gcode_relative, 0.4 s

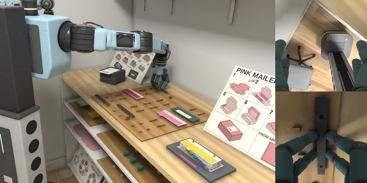R 595 -386 22, -1 0 -100, 82 -57 -1, 13, tips 19 -14 131, 19 15 131, -19 15 131, -19 -14 131. L 416 223 237, 0 0 -100, 0 -100 0, 112, tips 19 66 131, 19 -66 131, -19 -66 131, -19 66 131. Base. Camera -759 -801 538, 86 35 -36, 39 -92 4

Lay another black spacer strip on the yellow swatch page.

T1 G91 G1 X-20.2 Y-14.2 Z66.1 A0.0 B0.0 C0.0 S0.0
